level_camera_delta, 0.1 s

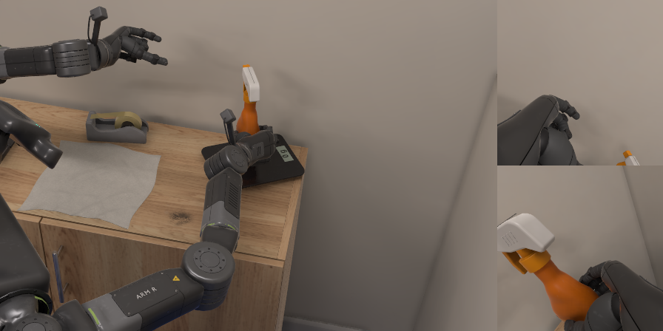R 67 1079 1399, -24 41 88, 96 -1 27, 44, tips 15 18 125, 21 77 125, 4 77 125, -13 77 122, -28 72 109. L -143 874 1417, 91 36 21, 23 -1 -97, 55, tips 15 1 124, 15 -94 125, 6 -43 74, -9 -40 66, -22 -39 60. Camera 1990, 4 64 76, 100 -6 0

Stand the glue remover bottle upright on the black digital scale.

R500503500501500500485t503533489i500481496m500488496r500496499l500500500 L500500500500500500501t501501500i499500500m500500500l501500500
